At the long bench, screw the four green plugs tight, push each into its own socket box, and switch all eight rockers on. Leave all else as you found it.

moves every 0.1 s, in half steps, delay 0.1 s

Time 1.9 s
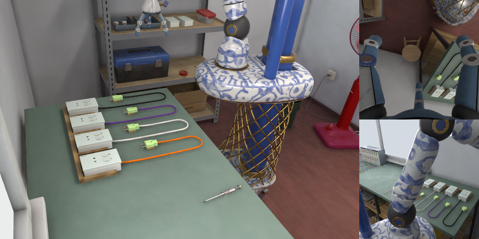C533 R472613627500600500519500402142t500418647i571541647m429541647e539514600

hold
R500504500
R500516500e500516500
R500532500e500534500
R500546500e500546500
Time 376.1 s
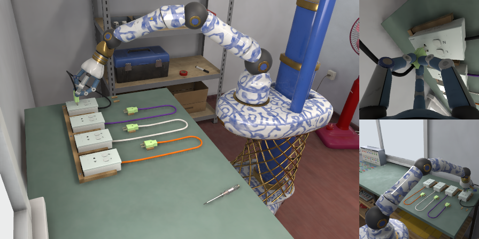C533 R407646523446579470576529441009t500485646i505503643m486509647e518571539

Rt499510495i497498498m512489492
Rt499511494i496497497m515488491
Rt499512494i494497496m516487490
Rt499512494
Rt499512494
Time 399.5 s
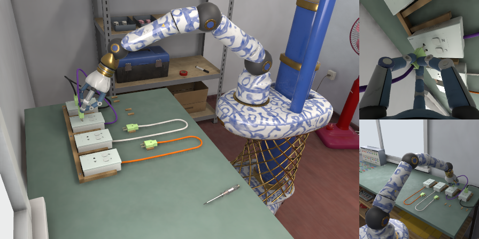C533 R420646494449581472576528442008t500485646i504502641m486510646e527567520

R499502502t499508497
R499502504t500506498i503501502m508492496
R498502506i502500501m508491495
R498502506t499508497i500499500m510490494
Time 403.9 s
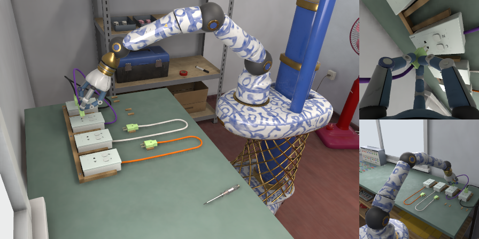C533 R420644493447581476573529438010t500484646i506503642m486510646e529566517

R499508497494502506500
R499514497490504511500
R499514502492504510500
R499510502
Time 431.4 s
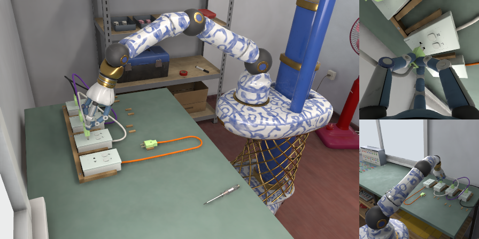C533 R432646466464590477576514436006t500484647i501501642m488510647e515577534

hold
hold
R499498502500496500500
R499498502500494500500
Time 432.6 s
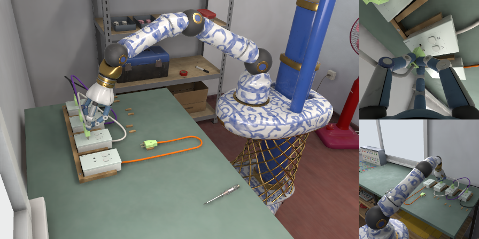C533 R432647467464590476577514438006t500484647i502501642m489511647e515577536

R501504496
hold
hold
hold
R500506500t500514493i492496495m516487489
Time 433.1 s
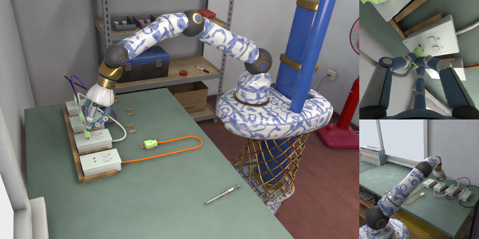C533 R432647466464590476577514438006t500484647i502501642m489511647e515577535

R500512500t500516492i490495493m518485487
R500518500t500517492i489494492m520485486
R500520500t500518490i487493490m523483483
R500518500t500520489i485491488m525482481
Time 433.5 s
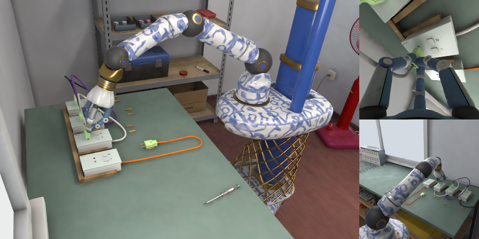C533 R432649466464590476577515438005t500485646i501500642m488510647e514578535

R500522500t500521488i484491487m526481480
R500526500
R500528500
R498524499
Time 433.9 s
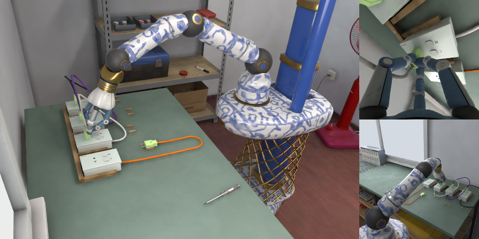C533 R433650466463590475577515438005t500485646i500500641m488510647e514578536

R498528499
hold
hold
R500514500t500531480i476486475m537476466
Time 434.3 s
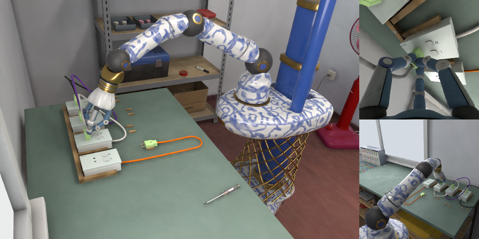C533 R433650466462589475577515438005t500485646i500500641m487510647e514578536

R500502500t500528482i476486476m535478470
R500500500t500510495i491495493m514492492
R499500497t500499500i502501501m499500500
Rt500495502i509504506
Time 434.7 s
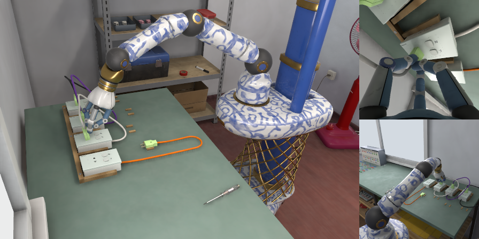C533 R433649467463590475577514438008t500488644i491496635m490510647e515578536

Rt500494502i510505506m496501501
R498504499t500494501i508503503m496502500
Rt500492501i510505503m494503500
Rt500487500i517510504m489504499
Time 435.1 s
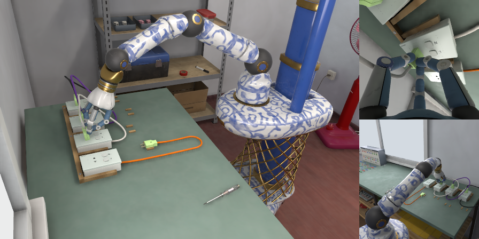C533 R433650467464590476577515438009t500482646i501501641m486511647e514578535

Rt500491501i517510505m492502500
Rt500497500i513508503m496501500
Rt500502500i508504502
Ri504502501m500499500
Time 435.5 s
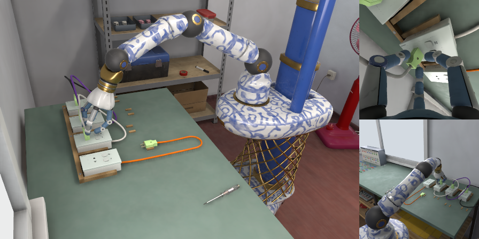C533 R433650466464590476577515438035t500473647i520512646m478514647e514578535

hold
hold
R503486503
R509468505498500499500
R520450509496508499500e515466522
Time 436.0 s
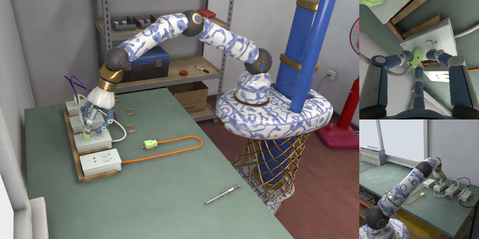C533 R434647467464590476577514438035t500474646i521512646m477513647e515576536

R530444512491518497500e525452526
R542456513480540495500e540436525
R552476510470560494500
R559490506463572491500
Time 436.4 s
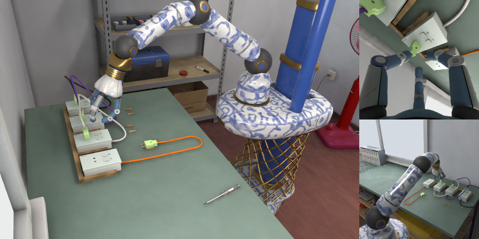C533 R442639469459588474558503419035t500474646i521512646m477513647e523564541

R561496507459576490500
R563500507457578489500
R563500507455578489500
R561502507453576488500
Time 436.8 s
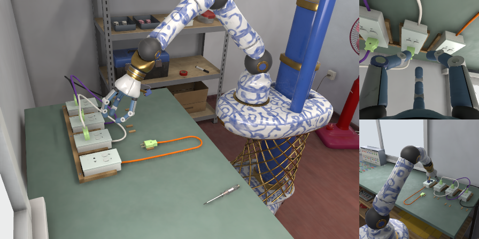C533 R454638471450582473507473404035t500474646i521512646m477513647e538550537

R563504507450576487500
R563506507449572488500
R561508507449570488500
R555508507451564489500
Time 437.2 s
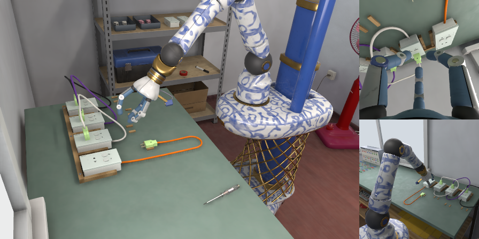C533 R467639472442576471458442430035t500474646i521512646m477513647e556543528

R547510506457554489500
R545510505459552490500
R549510506453556490500
R556508505444562491500
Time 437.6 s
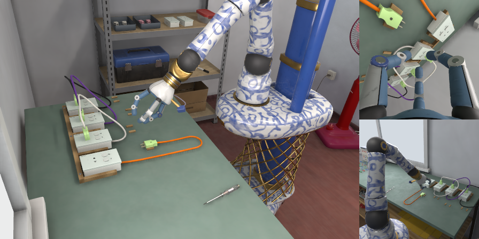C533 R475641473437572471436431467035t500474646i521512646m477513647e568542518

R559510508438564491500
R559512508438562491500e579520456
R559516508436560490500e572520464
R557522505436556490500e557520469
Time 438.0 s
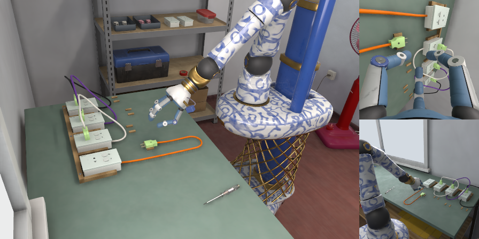C533 R489644475428563470431438537035t500474646i521512646m477513647e588546506

R543540504446546490500e530526462
R529552502460534492500e508534452
R511556498476520496500
R501548498
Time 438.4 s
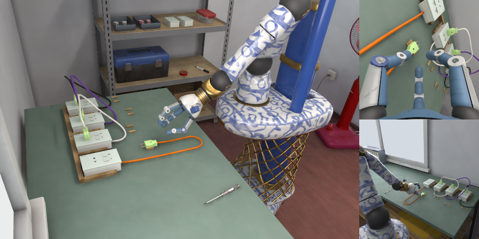C533 R496653475424558471442458570035t500474646i521512646m478513647e592552497

R496528499
hold
hold
hold
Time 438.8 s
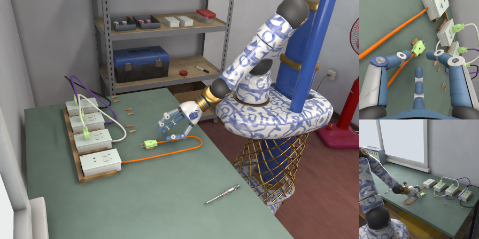C533 R495657475424557471442459570035t500474646i521512646m478513647e590554494

R489506496
R475514491
R464524487
R462526487
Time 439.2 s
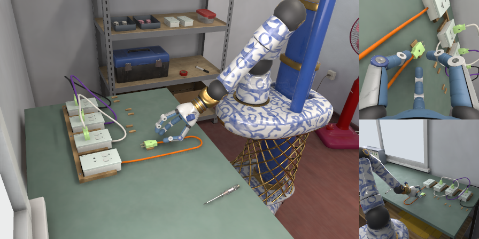C533 R491660473424558471442459570035t500474646i521512646m477513647e585557491

R472524490
R483520494
R492514497
R494510498
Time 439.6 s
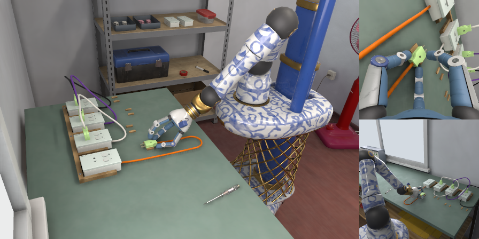C533 R486664472423557471442459570034t500475646i521512646m478513647e581561487

hold
hold
hold
R499500502t500497501
R499498502t500499501i498499500m502498500
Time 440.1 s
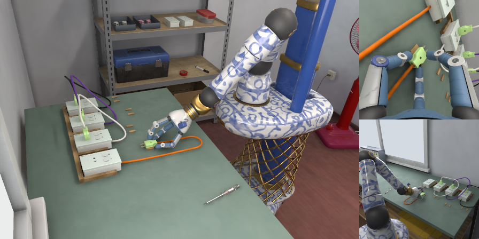C533 R486664471424557470442459570033t500477645i521512646m479513646e580562487

Rt500503501i497498500m504497500
R502502501t500506501i494497500m506496500
R502504501t500504500i496498500m504498500
R504504501t500505500i495497500m504498500
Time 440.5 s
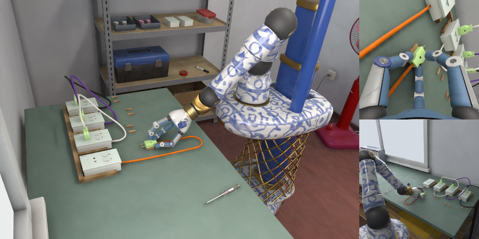C533 R486664472424557471442459570023t500481647i517510646m483510647e580562487

Rt500505500m504498500
R502502501t500499500i496498500m500499500
Ri496498500
Ri496498500
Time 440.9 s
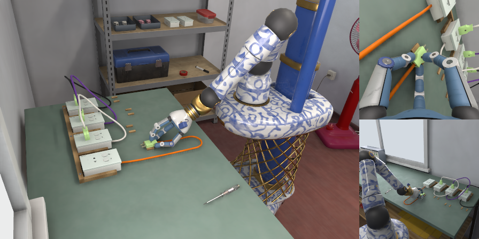C533 R487665472424557471442459570018t500482646i513507646m484510647e581562487

Rt500506498i496497497m508495496
Rt500511496i491494493m514491493
Rt500514494i487493491m517489490
Rt500509497i495497497m510491495
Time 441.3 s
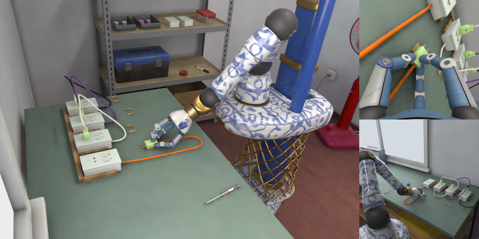C533 R487665472424558471442459570011t500485646i507504642m487511646e581562487

R500498500i498499500m509490495
R500488500i499499500
R500472500t500508496m509489494e510480519
R500442500e522458540
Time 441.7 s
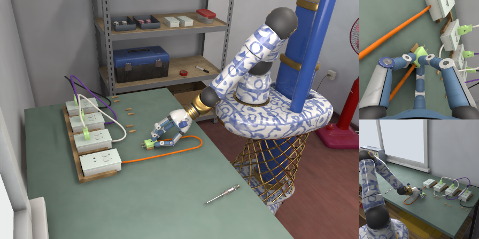C533 R487662472424558471442459570010t500485646i506503642m488511646e582560489

R496414499502498501500e527442561
R490410492516488503500m508488494e525446562
R480424484532476505500e515462548
R468450476550462509500t500509496i498499499m508487494
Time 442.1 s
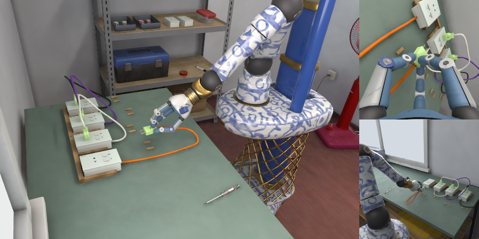C533 R485646470425560471437451560010t500484646i506503642m487510646e586549500

R460470469563450514500t500511495i496498498m510486493
R455484465569442514500t500512494i495498497m511485491
R455488465569440514500t500513494m512485491
R456488468568438511500
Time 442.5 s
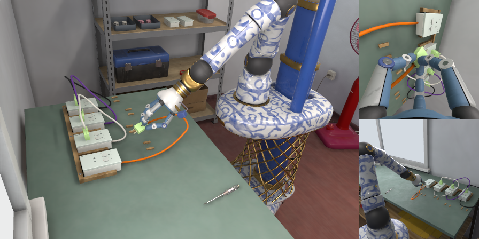C533 R476641463431567473430428503008t500484646i504502642m487509646e579548503

R457488466566436511500t500513493i497498498
R455488465562434511500
R455488465560434510500
R457490466560432510500t500512494m512484490
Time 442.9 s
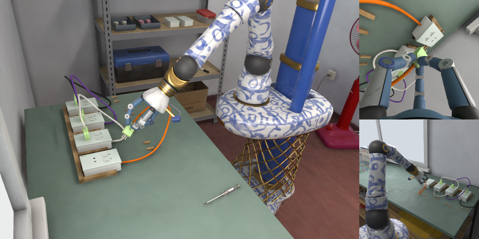C533 R467639456437574475450437441008t500485646i504502641m487509646e560547512

R458494464560428510500
R458498464558426510500
R458500464557426507500
R458500464552426508500t500513494i499499500
